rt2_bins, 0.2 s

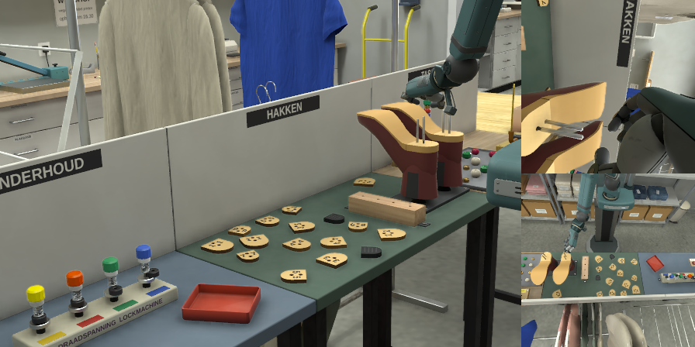R 539 -337 1083, 22 -76 -60, 97 19 12, 15, tips 18 26 106, 17 68 108, 6 43 74. Base. Camera -359 1305 1440, 64 -71 -28, -75 -66 -4

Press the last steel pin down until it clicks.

0 126 128 128 163 135 112 214 128 128 128 128 128 128 128 128 128 128 128 128
